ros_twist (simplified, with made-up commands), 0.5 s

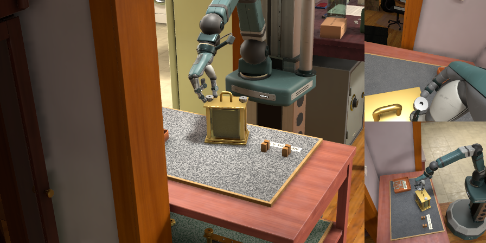R 631 187 160, 2 40 -92, 96 -27 -9, 15, tips 15 25 125, 15 68 125, 6 44 66. Base. Camera 2008 1218 897, -69 -58 -43, -62 78 -5

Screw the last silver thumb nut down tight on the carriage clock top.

twist: {linear: {x: 0.001, y: 0.005, z: 0.001}, angular: {x: -0.87, y: -0.06, z: 1.30}}
gripper: {position: 0.016}
thumb: {thumb_x: 0.000, thumb_y: 0.000, thumb_z: 0.000}
index: {index_x: 0.000, index_y: 0.000, index_z: 0.000}
middle: {middle_x: 0.000, middle_y: -0.004, middle_z: 0.012}
cmd_vel: {linear: {x: 0.000, y: 0.000}, angular: {z: 0.000}}
